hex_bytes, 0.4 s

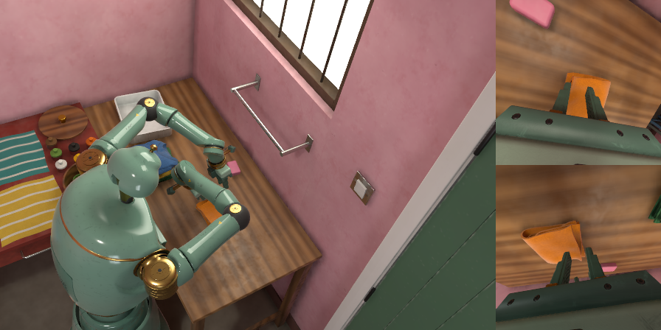R -5 1570 1118, 32 92 24, -60 0 80, 28. L 83 1571 1177, 25 97 -7, 56 -20 -80, 29. Base. Camera 1672, 9 77 63, 99 -12 0

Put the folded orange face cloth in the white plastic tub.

81C6AF7797B381D820BE37EE88B80E86E7FB8038F9800800800
